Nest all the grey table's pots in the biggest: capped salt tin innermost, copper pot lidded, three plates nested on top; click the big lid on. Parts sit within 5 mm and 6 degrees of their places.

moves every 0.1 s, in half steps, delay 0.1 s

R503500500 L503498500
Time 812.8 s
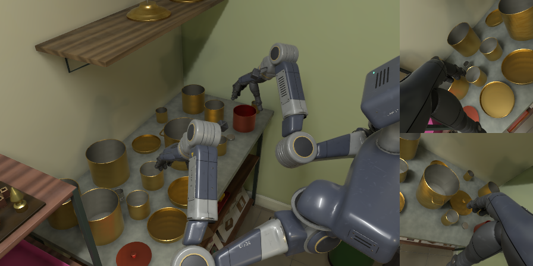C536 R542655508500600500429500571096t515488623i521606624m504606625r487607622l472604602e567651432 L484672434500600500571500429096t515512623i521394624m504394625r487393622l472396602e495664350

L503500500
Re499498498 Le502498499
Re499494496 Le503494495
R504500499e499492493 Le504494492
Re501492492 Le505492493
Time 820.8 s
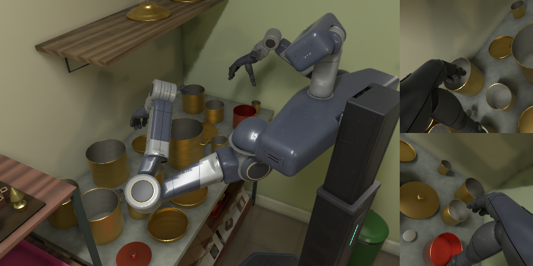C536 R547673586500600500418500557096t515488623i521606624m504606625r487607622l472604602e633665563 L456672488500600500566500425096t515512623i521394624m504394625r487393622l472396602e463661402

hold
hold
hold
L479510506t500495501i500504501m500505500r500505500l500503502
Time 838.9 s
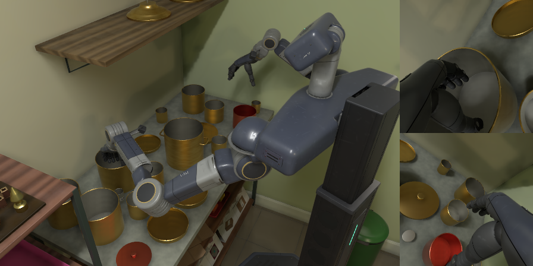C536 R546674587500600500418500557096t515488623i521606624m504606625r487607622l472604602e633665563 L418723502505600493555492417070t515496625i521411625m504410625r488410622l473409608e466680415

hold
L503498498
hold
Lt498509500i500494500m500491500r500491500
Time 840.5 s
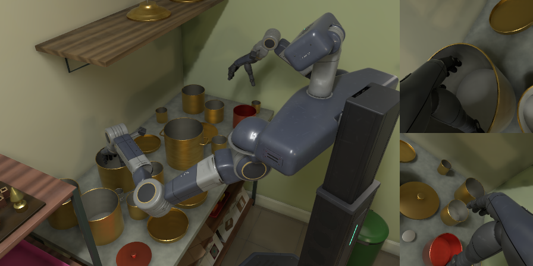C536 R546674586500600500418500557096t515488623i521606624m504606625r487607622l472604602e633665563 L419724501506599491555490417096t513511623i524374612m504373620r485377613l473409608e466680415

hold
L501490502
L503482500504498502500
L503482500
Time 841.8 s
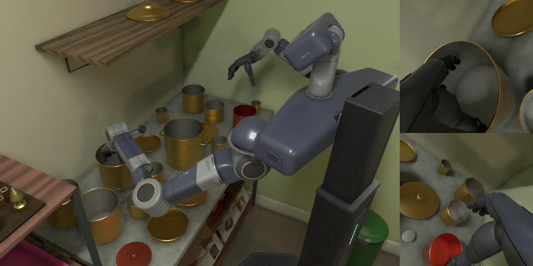C536 R546674587500600500418500557096t515488623i521606624m504606625r487607622l472604602e633665563 L418721502505600493555491417096t519506624i524370610m504369617r485374612l473409608e466679415

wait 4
L504478499
L504460499500502500500
L502442499500504500500
L503430500500506500500e485462507
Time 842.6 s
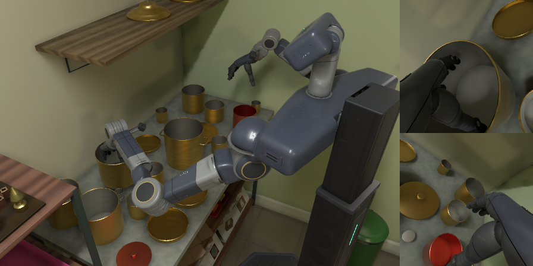C536 R546674587500600500418500557096t515488623i521606624m504606625r487607622l472604602e633665563 L419716502505600492555491417096t519506624i524370610m504369617r485374612l473409608e464676415

L507420502500506500500e485456507
L515416506500506500500e486458511
L526420510498506501500e489462512
L535426515498506501500e490464516
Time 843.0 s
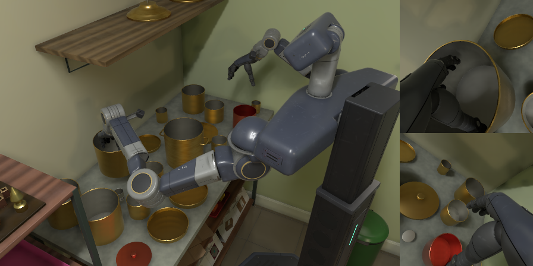C536 R546674587500600500418500557096t515488623i521606624m504606625r487607622l472604602e633665563 L420700503505600491551490414096t519506624i524370610m504369617r485374612l473409608e461667417

L545432521500506500500e491464517
L553436525500506500500
L557440526500506500500
L558444528500506500500
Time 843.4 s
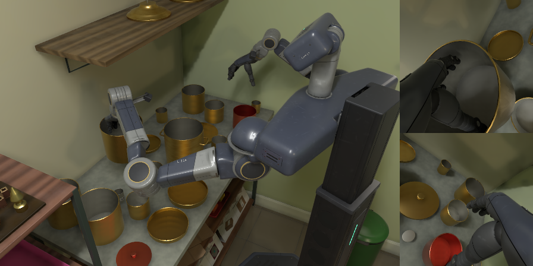C536 R546674587500600500418500557096t515488623i521606624m504606625r487607622l472604602e633665563 L430686508504599490547489412096t519506624i524370610m504369617r485374612l473409608e460660420

L562452530498506501500
L565462530498506501500
L569474532499506498500e499482531
L573482534499506498500e501484533
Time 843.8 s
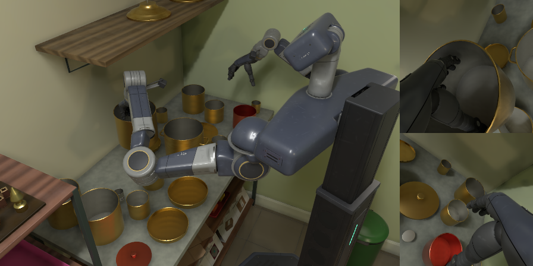C536 R546674587500600500418500557096t515488623i521606624m504606625r487607622l472604602e633665563 L444678514504599489543488410096t519506624i524370610m504369617r485374612l473409608e459656427

L573490534500506500500e502488534
L573494534500506500500
L573496534500506500500
L574494535500506500500
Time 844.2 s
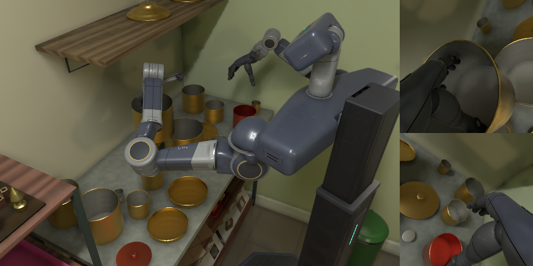C536 R546674587500600500418500557096t515488623i521606624m504606625r487607622l472604602e633665563 L460677522504599487538487409096t519506624i524370610m504369617r485374612l473409608e460654434

L574494535500506500500
L573494534499506498500e509488544
L568494530499506498500e511488543
L557496526500506500500e512494541
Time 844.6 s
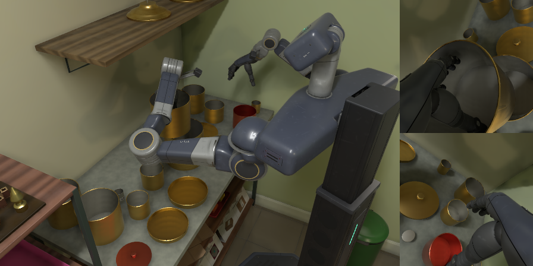C536 R546674587500600500418500557096t515488623i521606624m504606625r487607622l472604602e633665563 L478677531504599486533485407096t519506624i524370610m504369617r485374612l473409608e462652444

L541504519e508498527
L526510510500502500500
L511504501
L503498498
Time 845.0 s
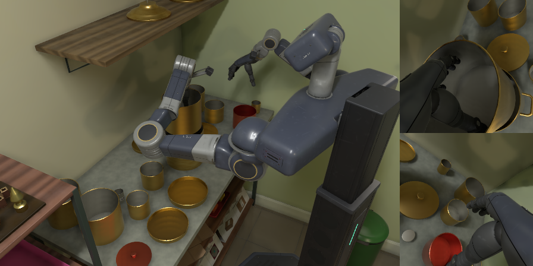C536 R547674587500600500418500557096t515488623i521606624m504606625r487607622l472604602e633665563 L484679534504599485532485406096t519506624i524370609m504369617r485374612l473409608e464652449

hold
hold
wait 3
L499496496
hold
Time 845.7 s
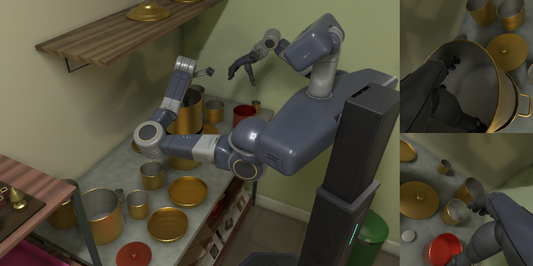C536 R546674587500600500418500557096t515488623i521606624m504606625r487607622l472604602e633665563 L484679534504599485532485406096t519506624i524370609m504369617r485374612l473409608e464653448

hold
hold
L502508496
L502522496
L500526497
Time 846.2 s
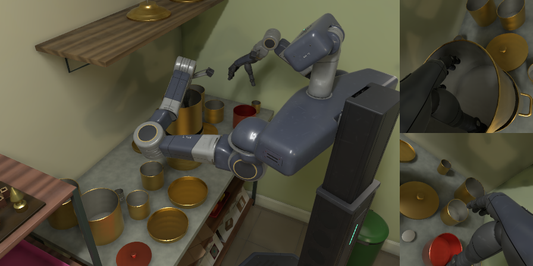C536 R547674587500600500418500557096t515488623i521606624m504606625r487607622l472604602e633665563 L484681534504599485532485406096t519506624i524370609m504369617r485374612l473409608e463655448

L500522497
L500512497
hold
hold
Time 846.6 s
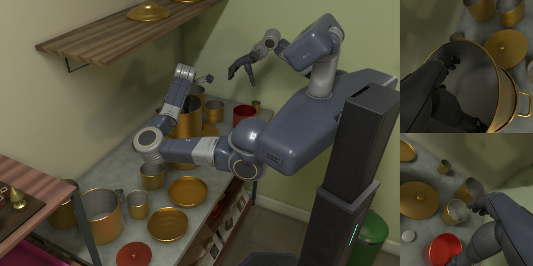C536 R546674587500600500418500557096t515488623i521606624m504606625r487607622l472604602e633665563 L483686534504599485532485406096t519506624i524370609m504369617r485374612l473409608e463657447

L503494498
L503496498
L502512499
L500530497
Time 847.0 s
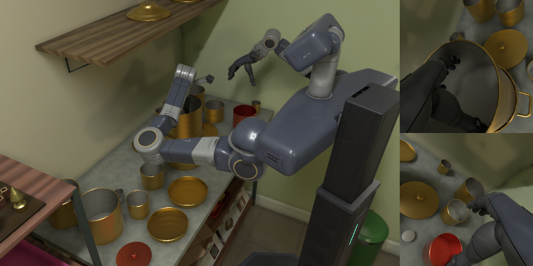C536 R547674587500600500418500557096t515488623i521606624m504606625r487607622l472604602e633665563 L484687534504599485532485406096t519506624i524370609m504369617r485374612l473409608e464658447

L500550497e500526487
L500562497e502532486
L500568497e504538489
L502570499e507540492
